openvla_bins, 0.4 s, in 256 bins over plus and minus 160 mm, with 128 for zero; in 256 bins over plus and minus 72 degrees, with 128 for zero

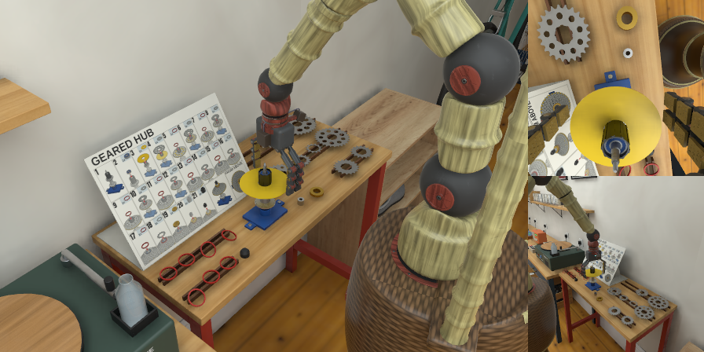R 28 9 1335, 0 80 60, 65 46 -61, 132. Base. Camera 919, -1 -80 -60

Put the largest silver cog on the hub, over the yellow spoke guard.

128 116 120 128 128 128 255 128 128 128
